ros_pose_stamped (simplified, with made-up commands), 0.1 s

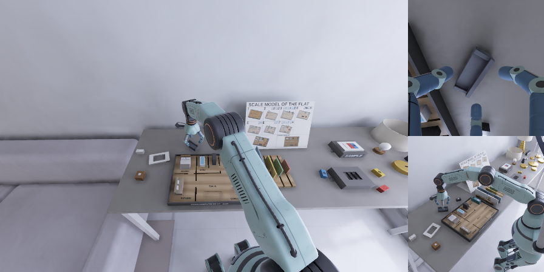R 654 27 56, 0 0 -100, 48 -88 0, 73, tips 0 -45 146, 38 23 147, -38 23 146. Base. Camera 50 181 692, 67 -26 -69, -36 -93 0
pose: {position: {x: 0.6543, y: 0.0265, z: 0.0562}, orientation: {x: 0.969, y: 0.249, z: 0.001, w: 0.000}}
gripper: {position: 0.0733}
thumb: {thumb_x: 0.0000, thumb_y: -0.0450, thumb_z: 0.1462}
index: {index_x: 0.0384, index_y: 0.0227, index_z: 0.1466}
middle: {middle_x: -0.0381, middle_y: 0.0226, middle_z: 0.1463}
base: {forward: 0.0000, left: 0.0000, turn_left: 0.000}

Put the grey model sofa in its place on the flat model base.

pose: {position: {x: 0.6544, y: 0.0265, z: 0.0372}, orientation: {x: 0.968, y: 0.249, z: 0.004, w: 0.003}}
gripper: {position: 0.0635}
thumb: {thumb_x: 0.0000, thumb_y: -0.0400, thumb_z: 0.1462}
index: {index_x: 0.0344, index_y: 0.0197, index_z: 0.1466}
middle: {middle_x: -0.0342, middle_y: 0.0196, middle_z: 0.1463}
base: {forward: 0.0001, left: 0.0002, turn_left: 0.000}
